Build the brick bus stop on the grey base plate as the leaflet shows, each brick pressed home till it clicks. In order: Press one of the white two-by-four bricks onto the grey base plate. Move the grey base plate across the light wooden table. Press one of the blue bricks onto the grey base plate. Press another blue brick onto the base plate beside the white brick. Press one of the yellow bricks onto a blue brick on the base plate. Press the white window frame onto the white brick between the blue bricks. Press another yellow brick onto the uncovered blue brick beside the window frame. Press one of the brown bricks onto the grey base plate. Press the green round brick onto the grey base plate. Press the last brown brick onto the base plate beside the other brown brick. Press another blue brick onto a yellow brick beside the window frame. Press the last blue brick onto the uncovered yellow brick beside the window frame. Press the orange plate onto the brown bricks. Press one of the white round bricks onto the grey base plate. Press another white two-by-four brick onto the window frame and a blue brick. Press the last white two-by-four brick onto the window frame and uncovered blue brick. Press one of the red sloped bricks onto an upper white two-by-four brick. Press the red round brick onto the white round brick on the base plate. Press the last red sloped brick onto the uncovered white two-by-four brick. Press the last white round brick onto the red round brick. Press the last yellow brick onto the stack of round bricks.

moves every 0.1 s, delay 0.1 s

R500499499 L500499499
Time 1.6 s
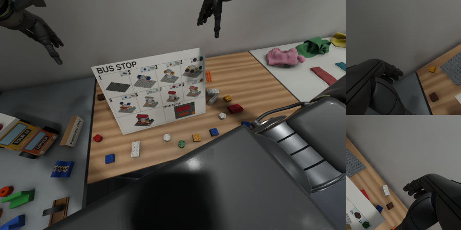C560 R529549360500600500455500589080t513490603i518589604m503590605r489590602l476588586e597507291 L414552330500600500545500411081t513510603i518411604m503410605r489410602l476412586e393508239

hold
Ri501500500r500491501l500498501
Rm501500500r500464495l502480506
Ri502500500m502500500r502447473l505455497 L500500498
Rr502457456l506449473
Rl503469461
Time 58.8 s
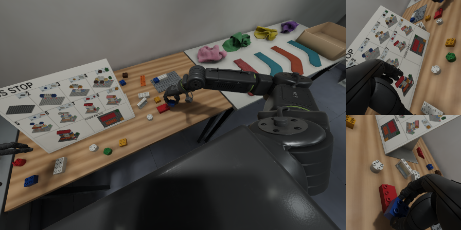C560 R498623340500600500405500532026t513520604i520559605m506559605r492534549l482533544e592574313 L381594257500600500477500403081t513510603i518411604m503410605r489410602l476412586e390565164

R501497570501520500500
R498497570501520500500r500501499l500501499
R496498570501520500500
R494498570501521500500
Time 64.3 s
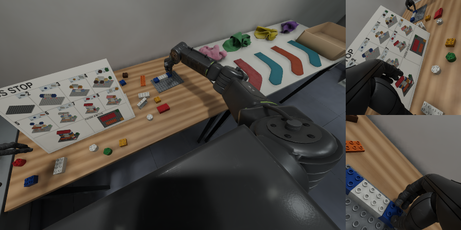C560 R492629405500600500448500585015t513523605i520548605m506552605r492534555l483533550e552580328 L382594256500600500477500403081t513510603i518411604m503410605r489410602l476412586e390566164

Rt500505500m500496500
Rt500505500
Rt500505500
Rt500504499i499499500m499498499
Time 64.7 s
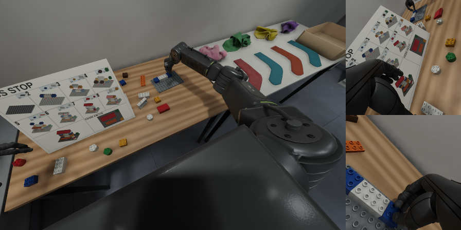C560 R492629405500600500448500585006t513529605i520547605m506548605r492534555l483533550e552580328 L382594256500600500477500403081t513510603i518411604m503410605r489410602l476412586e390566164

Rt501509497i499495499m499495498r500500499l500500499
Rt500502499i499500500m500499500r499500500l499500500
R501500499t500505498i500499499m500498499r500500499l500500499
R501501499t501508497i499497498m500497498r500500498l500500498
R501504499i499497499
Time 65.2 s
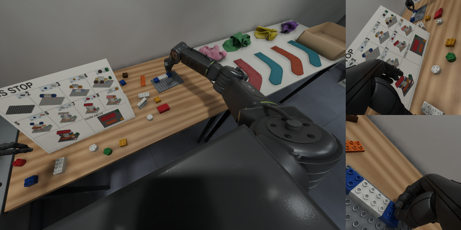C560 R492629405500600500448500585000t513535603i519545604m505545604r492534555l482533549e552580328 L382594256500600500477500403081t513510603i518411604m503410605r489410602l476412586e390566164

R501507499t501507498i499497499m500497499r500500498l501500498
R501510499t500499501i500501501m500501501r500500498l501501498
R501511499t500497501m500502501r500500498
R502512499t499494502i501503501m500503501r500500502l500500503
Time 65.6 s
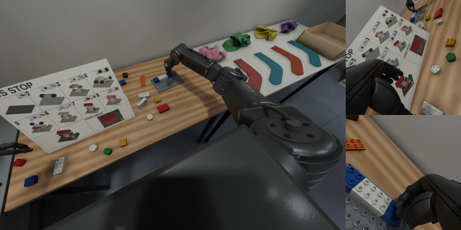C560 R492631405500600500448500585000t513538602i519545604m505544603r492534552l482533547e552580328 L382594256500600500477500403081t513510603i518411604m503410605r489410602l476412586e390566164

Rr500500502l500500503
R502509499499500499500i501503502
R501501499t500496502i502504503m500503502r500500502l500500501
R501493499t500496502i502505503
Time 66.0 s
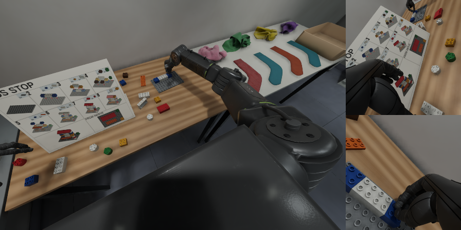C560 R492632406499600501448499585000t513534603i519544604m505545604r492534553l482533549e551581328 L382594257501600500477500403081t513510603i518411604m503410605r489410602l476412586e390565165

R501485499t500496501i502506502e505491503
R501478499t500499500i501506501r500500501l500499501
R501480499t500501500i500501500m500499500
R502487498i499498499
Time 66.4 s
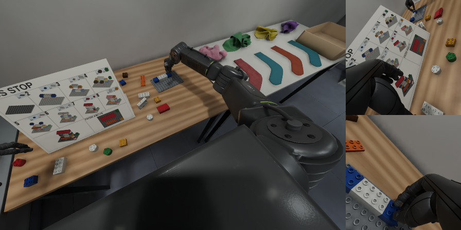C560 R492629405500600500448500585006t512530605i521549607m505548606r492534555l482533550e553579328 L382594256501600500477500403081t513510603i518411604m503410605r489410602l476412586e390565164

hold
Rt500501499
hold
hold
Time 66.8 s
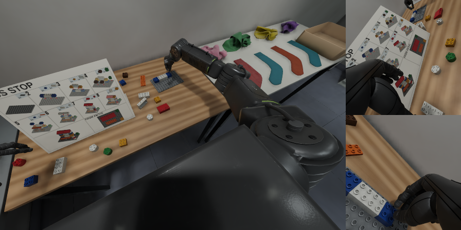C560 R492626405501600500448500585003t513532605i520547606m505547606r492534555l482532550e554577329 L382594257500600500477500403081t513510603i518411604m503410605r489410602l476412586e390565164

hold
hold
R500500499
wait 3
R496499489500497500500t500497501i500503500m500503500
R491498478500493500500t500491501i500508500m500509500
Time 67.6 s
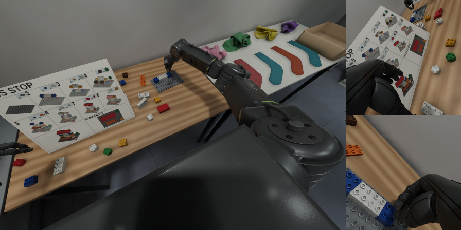C560 R492626405501600500448500585002t513532604i520547606m505547606r492534555l482532550e553577329 L382594256500600500477500403081t513510603i518411604m503410605r489410602l476412586e390566164

R485498464500489500500t500486500i500513500m500514500
R481498453500485500500t500483500i500516500m500517500
R476499444500482501500t500487500i500513500
R474498438499480501500t500492500
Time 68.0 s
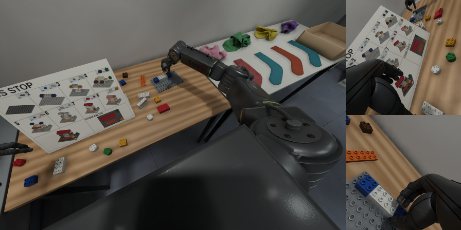C560 R489625398501600500441500581023t513522605i520557606m505558606r492534555l482532550e558579327 L382594256501600500477500403081t513510603i518411604m503410605r489410602l476412586e390566164

R472498435499479500500
R471498434499479500500
R471498433499478500500e505503497
R471498433499478500500
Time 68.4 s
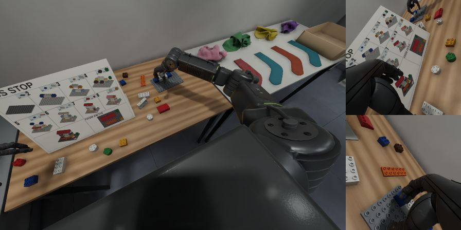C560 R479625377501600501424500565043t513511605i520567606m505567606r492534555l482532550e562581325 L382594257501600500477500403081t513510603i518411604m503410605r489410602l476412586e390565164

R471499433499478500500
R471499433499478500500
R471498433499478501500
R471498433499478501500
